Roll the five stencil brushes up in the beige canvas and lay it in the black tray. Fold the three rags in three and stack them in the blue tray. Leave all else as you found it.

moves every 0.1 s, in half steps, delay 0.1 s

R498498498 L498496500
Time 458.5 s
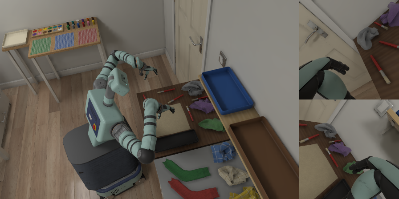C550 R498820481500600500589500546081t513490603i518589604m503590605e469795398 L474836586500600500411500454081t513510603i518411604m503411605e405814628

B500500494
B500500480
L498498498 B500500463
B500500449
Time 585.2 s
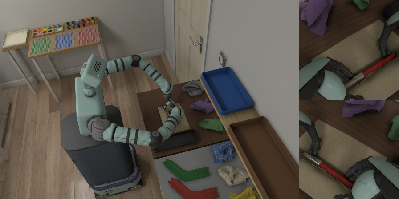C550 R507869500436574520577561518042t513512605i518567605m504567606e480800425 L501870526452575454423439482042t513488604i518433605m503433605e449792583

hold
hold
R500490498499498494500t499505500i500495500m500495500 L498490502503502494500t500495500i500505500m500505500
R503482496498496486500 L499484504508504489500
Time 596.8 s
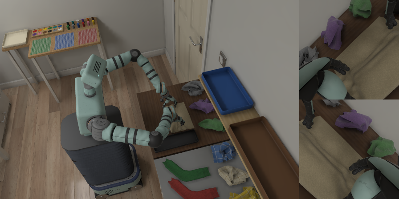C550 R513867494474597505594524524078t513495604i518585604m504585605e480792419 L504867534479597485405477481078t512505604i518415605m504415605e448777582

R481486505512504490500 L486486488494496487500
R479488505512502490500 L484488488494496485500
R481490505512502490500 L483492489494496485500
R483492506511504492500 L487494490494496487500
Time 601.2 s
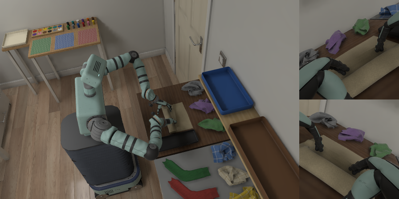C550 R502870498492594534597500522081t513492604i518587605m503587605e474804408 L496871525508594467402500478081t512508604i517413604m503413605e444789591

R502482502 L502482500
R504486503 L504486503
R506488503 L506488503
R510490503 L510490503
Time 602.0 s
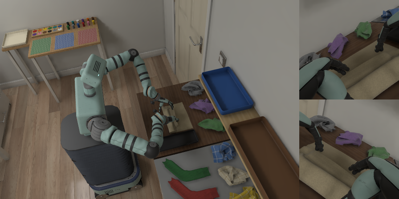C550 R506865499492594533597500523081t513491604i518587605m503587605e475801409 L500866526508594467402500478081t512509604i517413604m503413605e444785591

R520494505 L520494505
R512496504 L512494504
L502496500
hold
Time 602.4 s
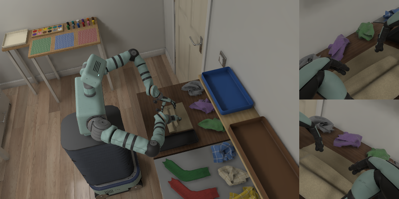C550 R510865500492594533597500523081t513491604i518587605m503587605e476800411 L504865527508594467402500478081t512509604i517413604m503413605e445784590

hold
hold
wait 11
R502498502497500508500t500499500i500501500m500501500 L502498500499500506500t500499500m500501500
R503500505496500516500 L504500499496500514500t500501500i500499500m500499500e511480481
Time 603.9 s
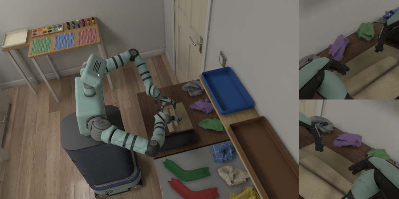C550 R510865500492594533597501523081t513491604i518587605m503587605e476800411 L504865527507594467402500478081t512509603i517413604m503413605e445784590

R503502505495500518500m500501500 L504502499495500518500
R504502503495500518500 L506502501497500518500
R504500503495500518500e509480522 L504502499497500518500
R502502502496500516500 L502502498495500518500
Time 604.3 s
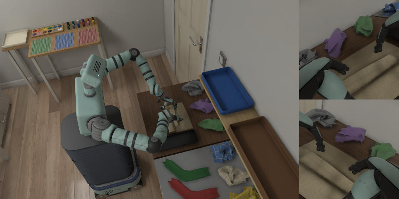C550 R511866501479593530596515522081t513490604i518587605m503588605e478797414 L505866526495593464403486478081t512510603i517412604m503412605e447780586

R500504502499500510500 L500502500496500512500
R498508502499500506500 L498508502
R498510500 L498510500500500502500
R498512500500500502500 L496512499
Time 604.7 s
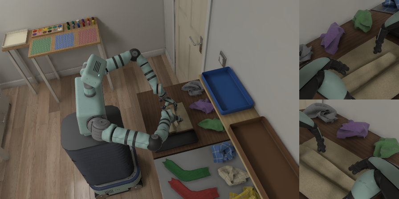C550 R511868501472592529595522522081t513490604i518587605m503588605e479796417 L505868526488592462405478479081t512510603i517412604m503412605e448779583

R496510499499500504500 L496510499499500504500
R496506499 L496508499
R496502499
R492500499500500498500 L492500499500500498500
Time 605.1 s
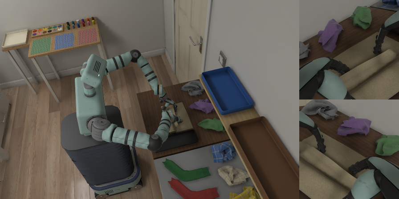C550 R511870501470591529595524522081t513490604i518587605m503588605e479797418 L505871526486591462405477479081t512510603i517412604m503412605e449780582

R488498498501500496500 L488498498501500496500
R486498496 L486498498501500496500
R488498496501500496500 L486498498501500496500
R490498499501500496500 L488498498501500496500
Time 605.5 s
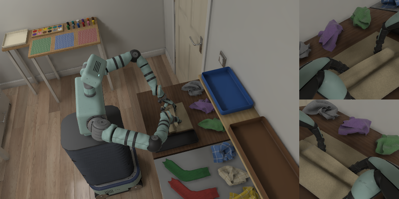C550 R509871501473592529595521522081t513490604i518587605m503588605e478798416 L503871526489592462404479479081t512510603i517412604m503412605e448781584

R490500499501500492500 L490500499503500492500
R490502499502500484500 L490502499504500486500e497516508
R490502499505500482500 L490504499505500482500e494524511
R492504499505500482500 L492506499503500480500e494530513
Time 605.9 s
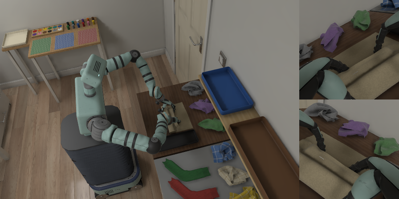C550 R507872500480593530597513522081t513490604i518587605m503588605e478799414 L502872526495593464403487478081t512510603i517412604m503412605e447783585

R494506499505500482500 L494506499503500480500e494532511
R494506499505500482500 L494506499504500484500
R496502499 L496502499501500490500
hold
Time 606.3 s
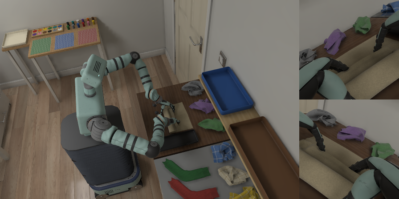C550 R507873500492594533597501523081t513490604i518587605m503588605e476805412 L501874525507594467402500478081t512510603i517412604m503412605e446789588

hold
hold
Rt500502501i500499500m500498500 Lt500498501i500502501m500502500
hold
Rt500503501i500499500m500501500 Lt500499500i500504501m500501500
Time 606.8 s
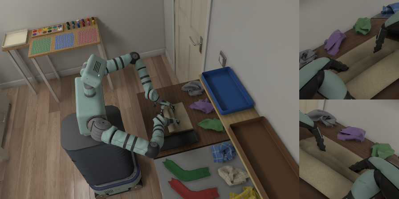C550 R507873500492594533597500523081t513491604i518584606m503587605e475806412 L501874525508594466402501478081t512509604i517413605m503413605e446790589

R498498500t500507502i500501500m501500500 L496498499t500495501i500506501m500502500
Rt500509502i500499500m500499500 Lt500498500i500501500
Rm500498500 Lt500498501i501500500
Rt500506501m500498500 Lt500494502i500503501m500503501
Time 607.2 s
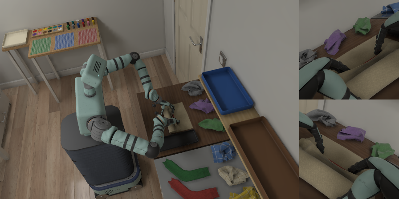C550 R507874500492594533597500523074t513498606i518582606m504587605e475806412 L501874525508594466402501478078t512506604i517417606m503415605e446790589

Rt499494499i500503499 Lt500490502i500507501m500504500
Rt499495499i500502500 Lt501500500i500500499m501500500
Rt499500500i500498500m500498500 Lt500501500i500499500m500501500
Rt500498500i500500499m499500500 Lt500505498i500496499
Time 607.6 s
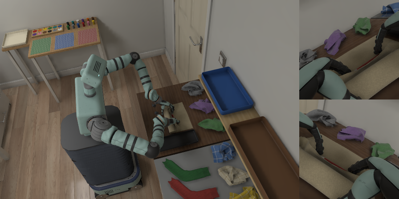C550 R507874500492594533597500523075t512497605i518583606m504585605e475806412 L501874525508594466402501478071t513502606i518419606m504417605e446790589

Rt500502500i500498500m500499500 Lt500501500i500501500m500502500
R496498499t500506501i500497501m500498500 Lt500495501i500505500m500503500
Rt500510501i500494501m500496500e501496504 Lt500491501i500507501m500504500
Ri500495501m500497500 Lt500502499i500497500m500499500
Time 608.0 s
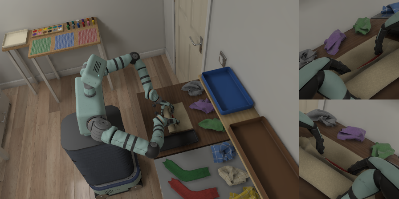C550 R507874500492594533597500523066t512502606i518579607m503583605e476805412 L501874525508594466402501478065t513499606i518422606m503420605e446790588

Li500495499
Rt500490498i500505499
Rt500494499i500501499m500498500 Lt500502500m500501500
Rt501500500i500498500m500496500 L498498500t500496501i500502501m500503500
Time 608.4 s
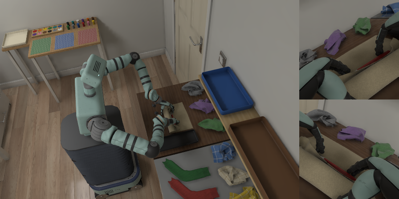C550 R507874500492594533597500523067t512500606i518580606m503581605e476805412 L501874525508594466402501478073t512504605i518418605m503418605e446790588

Rt501507501i500494501m500496500 Lt500499500i500502500m500501500
Rt500497499i500502499m500501500 Lt500499500i500503500
Rt500496499i500502499m500501500 Lt500496500i500504500m500501500
Rt500500499i500500499m500498500 Lt500490501i500507501m500503500
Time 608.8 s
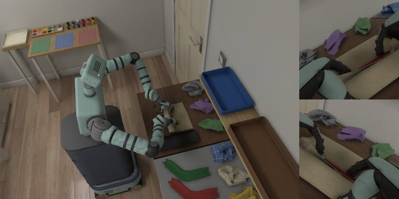C550 R507874500492594533597500523065t513501605i518578606m503579605e476805412 L501874525508594466402501478068t513501605i518421606m503420605e446790588

Rt500506501i500496501m500496500 Lt500499499i500501500m500502500
Rt500498499i500501500m500499500 Lt500501500i500501500
Rt500497499i500502500m500502500 Lt500505499i500497499
Ri500502499m500502500
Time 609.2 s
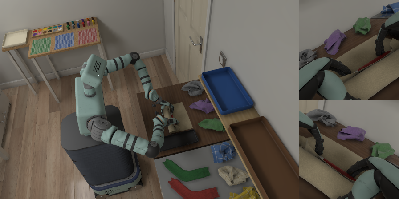C550 R507874500492594533597500523064t513501605i518578606m503578605e476805412 L501874525508594466402501478064t512499605i518423606m503422605e446790588

Rm500500499 Li500499500
R496498499t500503500i500499500m500497500 L496498499t500496500i500503500m500502500
R494498499t500502500i500498500m500498500 L494498499t500499500i500502500
R492496499t500503500 L492496499t500499500i500499500m500500499
